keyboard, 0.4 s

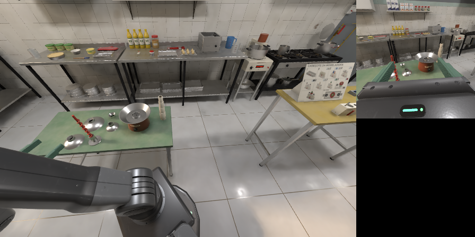R -524 421 253, 21 8 97, 98 -5 -21, 110. Base. Camera 1484, 0 72 69, 100 0 0

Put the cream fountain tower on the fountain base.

B 7 9 -1.0
